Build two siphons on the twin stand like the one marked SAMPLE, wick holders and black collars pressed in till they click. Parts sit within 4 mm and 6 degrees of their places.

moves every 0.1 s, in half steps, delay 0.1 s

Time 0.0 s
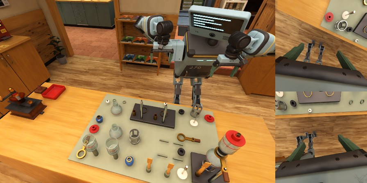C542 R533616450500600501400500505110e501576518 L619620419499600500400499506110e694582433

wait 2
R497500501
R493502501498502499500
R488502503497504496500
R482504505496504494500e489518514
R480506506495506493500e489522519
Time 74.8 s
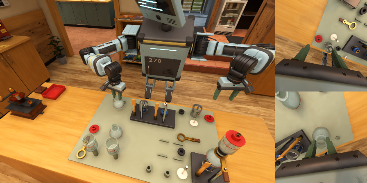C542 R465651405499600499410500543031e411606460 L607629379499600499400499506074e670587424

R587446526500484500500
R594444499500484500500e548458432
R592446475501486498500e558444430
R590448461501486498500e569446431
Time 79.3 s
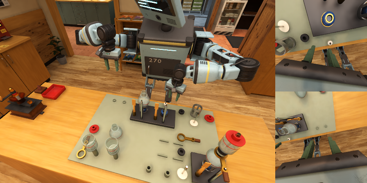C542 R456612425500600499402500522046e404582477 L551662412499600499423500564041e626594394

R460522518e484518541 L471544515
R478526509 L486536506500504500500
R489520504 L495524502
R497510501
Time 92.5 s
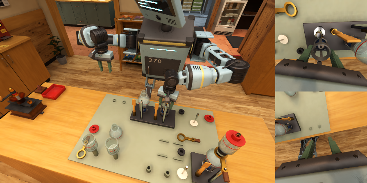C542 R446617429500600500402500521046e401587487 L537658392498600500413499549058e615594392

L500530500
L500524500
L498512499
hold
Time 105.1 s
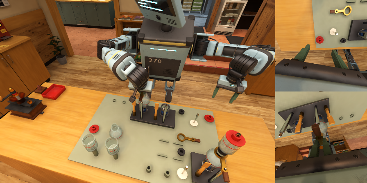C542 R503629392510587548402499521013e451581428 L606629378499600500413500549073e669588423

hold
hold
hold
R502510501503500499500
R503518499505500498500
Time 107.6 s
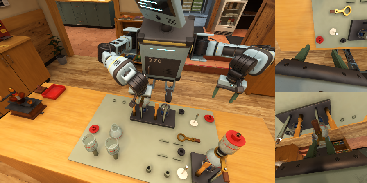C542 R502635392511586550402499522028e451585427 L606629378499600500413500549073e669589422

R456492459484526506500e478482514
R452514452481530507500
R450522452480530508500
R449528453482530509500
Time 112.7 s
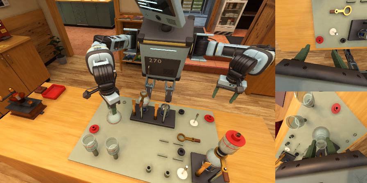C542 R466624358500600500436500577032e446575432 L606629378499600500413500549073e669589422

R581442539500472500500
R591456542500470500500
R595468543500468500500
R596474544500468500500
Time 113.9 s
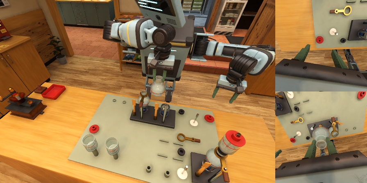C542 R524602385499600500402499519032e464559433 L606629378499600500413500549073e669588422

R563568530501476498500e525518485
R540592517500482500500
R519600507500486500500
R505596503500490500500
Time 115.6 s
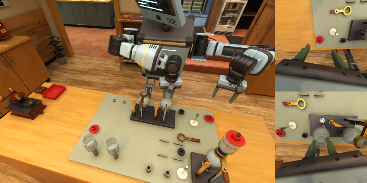C542 R538639393500600500400500495032e469574425 L606629378499600500413500549073e669588423

R500508500
R500502500
hold
hold
R500502500500500500514
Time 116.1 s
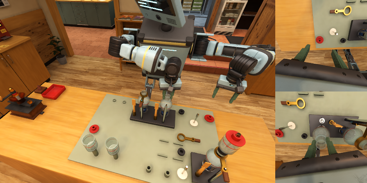C542 R538641393500600500400500495032e469575425 L606629378499600500413500549073e669588423

hold
hold
hold
R500490500e501490503 L495496496500500500479
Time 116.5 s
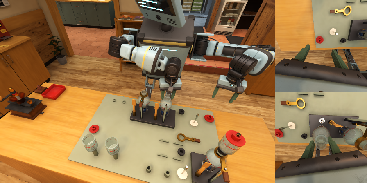C542 R538641393500600500400500495046e469576425 L606629378499600500413500549073e669588423

R500472500e501478507 L485488486
R497450501 L469492472500494500500
R495432502 L454512458500488500500
R484422506 L443534448500484500500
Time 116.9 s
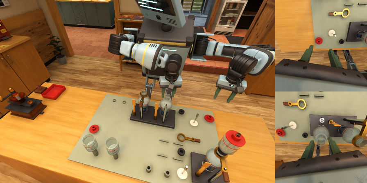C542 R538635393500600500400500496046e469572426 L603627375499600500412499547052e666587419

R466418515 L437544443500482500500
R444426524 L433550441500482500500
R425446531 L433554441499482502500
R413466533e416480540 L431554440497480501500
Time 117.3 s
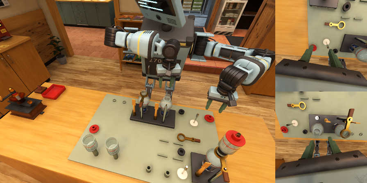C542 R531619396500600500400500496046e462564431 L590636363499600500407499536052e653588408

R407482535e412488544 L432554438498480499500e422514454
R404490538e410498548 L434554439500480500500e418514458
R404494538e414504550 L434552439497480501500e416518462
R405496536e419508552 L434556439497480501500
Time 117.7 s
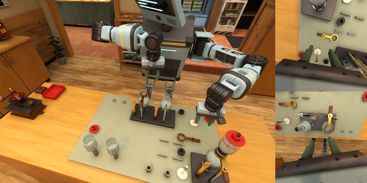C542 R515614402500600500400500496046e444562440 L577647352499600500403499524052e637591398

R407496537e421512557 L436554440500482500500
R407494537500500500500e423514563 L437554441500482500500
R404496538e428518565 L438560445497482501500
R405494536e433520570 L448556455497486501500
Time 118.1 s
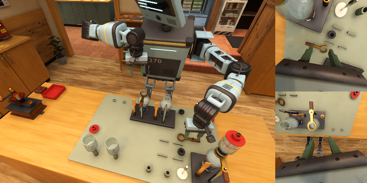C542 R492612411500600500400500496046e426564453 L561660338499600501400499508052e616598392

R406496539e436526573 L465554467500490500500
R406494539e441528576 L478544476500492500500
R406496539e447530579 L487536485
R407500537e454532578 L495526493
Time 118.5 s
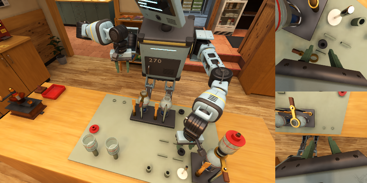C542 R471611419500600499400500495046e412569469 L552671331499600501400499499052e599605391

R407504535
R421510531
R439520526
R456524517
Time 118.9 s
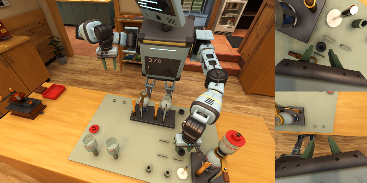C542 R452612427501600500400501495046e404577484 L551674330499600501400499499052e597607392

R476526508
R489522504
hold
L500500500
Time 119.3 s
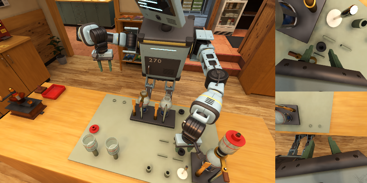C542 R446617430500600500400500495046e401582490 L551674330499600500400499499052e597607392

hold
hold
L500510500
L498520499497500501500
L498530499
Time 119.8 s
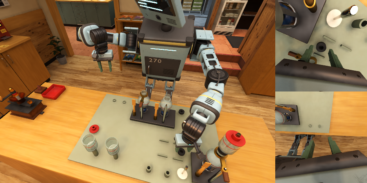C542 R446617430500600500400500495046e401582490 L551675330499600500400499499052e597607392

L500532500
L500526500
L500514500
hold
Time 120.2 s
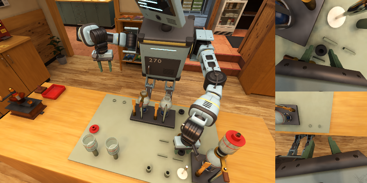C542 R446617430500600500400500495046e401582490 L551681330498600499400498499052e596611392

hold
L500500500500500500460
L500500500500500500460
L500500500500500500460
L500500500500500500463
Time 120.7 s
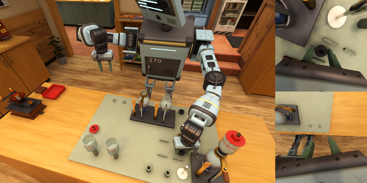C542 R446617430500600500400500495046e401582490 L551682330498600499400498499038e596611392

L500496500
L500482500
L498462504
R500500500 L491442514500502500500
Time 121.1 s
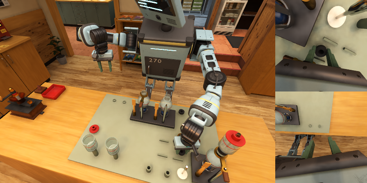C542 R446617430500600500400500495046e401582490 L551680330498600499400498499035e596610392

L483428525502506501500
L471426542502510501500
L460428556500514500500
L453434566500516500500
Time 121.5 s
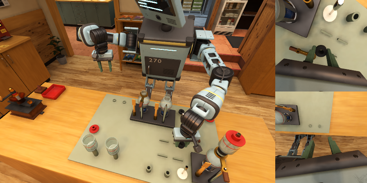C542 R446617430500600500400500495046e401582490 L548666335498600500400498503035e602602391

L451442570501516498500
L447448572503516499500
L446450574502516501500
L446450574500516500500
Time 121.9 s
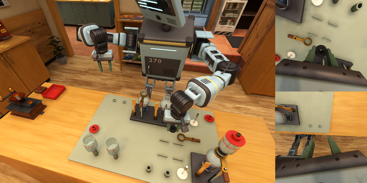C542 R446617430500600500400500495046e401582490 L537653350499600499401499515035e604594391

L448450575500516500500
L446448576500516500500
L446448574502516501500
L446450574503516499500e467466509
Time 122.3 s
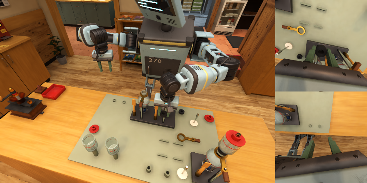C542 R446617430500600500400500495046e401582490 L528644364498600499403499525035e601588392

L449450573501516498500e462464510
L446450574500518500500e461466512
L446452574500518500500
L448458575500516500500
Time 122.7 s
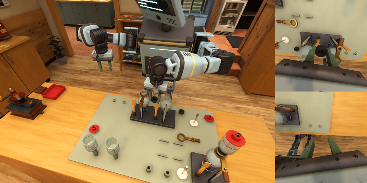C542 R446617430500600500400500495046e401582490 L515631383499600500408499538035e592581394

L447466572500514500500
L458490560500510500500
L471512542502506501500
L485526522502504501500
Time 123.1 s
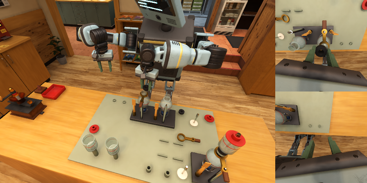C542 R446617430500600500400500495046e401582490 L505625398499600499412499548035e583577397

L496528505
L500520500
hold
hold
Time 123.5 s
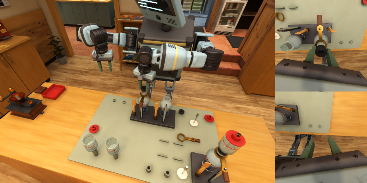C542 R446617429500600500400500495046e401582490 L503630401499600500413499549035e581579397

hold
L498506499
L498514499
L500516500
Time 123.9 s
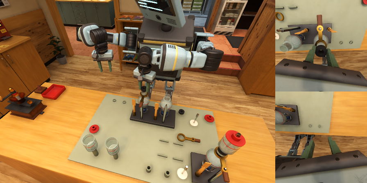C542 R446617430500600500400500495046e401582490 L503631401499600500413499549035e581580397

L500516500
L500516500
L499518502
L500518500
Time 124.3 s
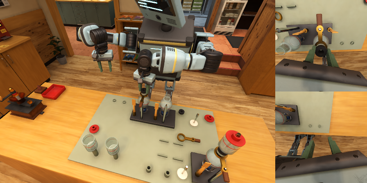C542 R446617430500600500400500495046e401582490 L503634401499600500413499549035e581582396

L500516500
L500522500
L500528500
hold
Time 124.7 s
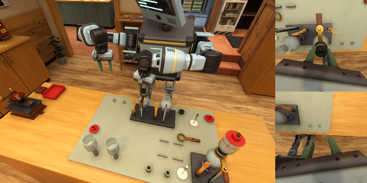C542 R446617430500600500400500495046e401582490 L503635401498600500413498549034e581582396

hold
L500528500
hold
L500526500
L500516500
L500506500
L500500500
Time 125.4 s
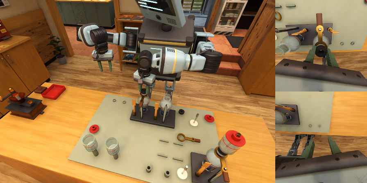C542 R446618430500600500400500495046e401582490 L503635401498600500413499549034e581582396

L500494500
hold
L500494500
hold
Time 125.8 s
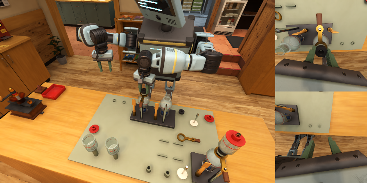C542 R446617430500600500400500495046e401582490 L503635401499600500413499549034e581582396

hold
hold
L500504500
L500506500
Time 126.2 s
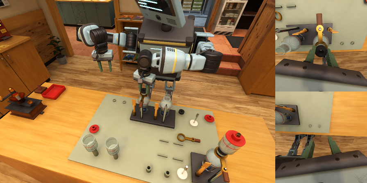C542 R446617430500600500400500495046e401582490 L503634401499600500413499549034e581582396

hold
L500502500500500500518
hold
hold
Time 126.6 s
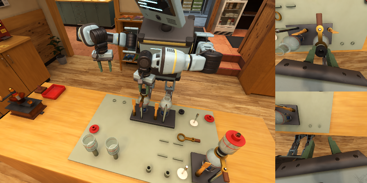C542 R446617430500600500400500495046e401582490 L503635401499600500413499549034e581582396

hold
hold
hold
hold
L500500500
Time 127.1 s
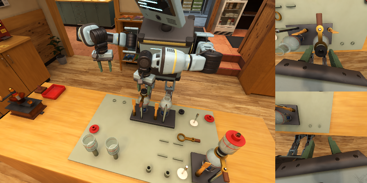C542 R446617430500600500400500495046e401582490 L503635401499600500413499549052e581582396

R501498498500500500528 L500496500
R500488487 L500478500
R499478470497500501500 L504458500
R497484443491504500500e511480472 L522446500
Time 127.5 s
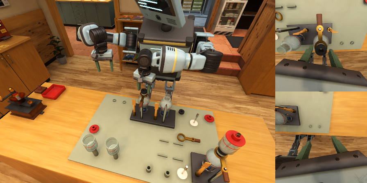C542 R446616428500600500400500495074e402581489 L503632401499600500413499549052e581581396

R495494418487506500500 L546444498e546468498
R494506402487508500500 L572454493e571468495
R496516394485508499500 L593468492e588482492
R495520391482508500500 L602480491e601492493
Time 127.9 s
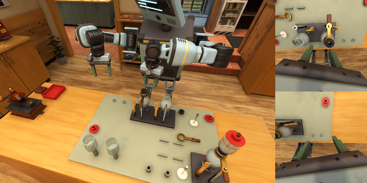C542 R445615410500600491400500500074e405578480 L514621400499600500413499549052e590575396

R493522390481508502500 L604484492e599502497
R491522389481510502500 L605486493e601506502
R492522387481510502500 L605486493e601500511
R493524390481508502500 L604488492
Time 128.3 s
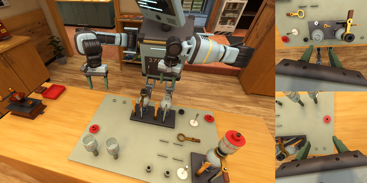C542 R443619386499598478400500507074e409577468 L537618398498600500413499549052e612575395

R493520390481508502500 L604484492
R492520392483510503500 L602488491
R491522389483510503500 L604488492
R492522387481508502500 L605488493e591508542
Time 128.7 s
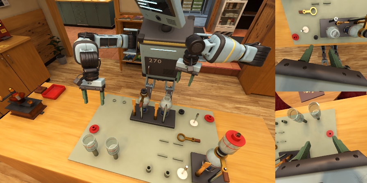C542 R442624363495594467401500513074e417580455 L559615395498600500413499549052e633576399

R493522390481508502500 L604488492
R492526396483508503500 L602486491
R492534401485508504500 L604490492
R493536417485508504500 L602492491
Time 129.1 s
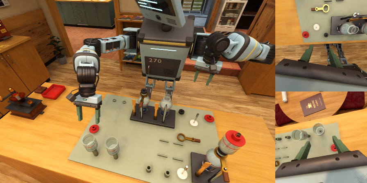C542 R440629340492590456402500519074e428584441 L581612393498600500413499549052e652580409

R496536440489506504500 L597498493
R497534465 L580508494e553518552
R500530482 L560518496
R499520493498500499500 L535522497
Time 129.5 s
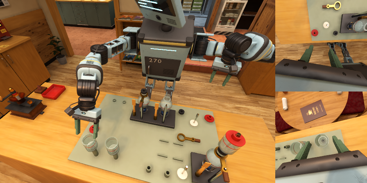C542 R440635329489587452402500522074e439590433 L599612392499600500413499549052e666585421

L518524500
L507516499
hold
hold
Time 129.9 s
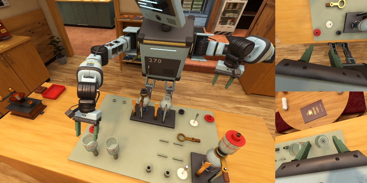C542 R440638328489587451402500522074e440592432 L604617391499600499413499549052e670588425

hold
R497510496499500502500
R499520493
R501528494
R501530498
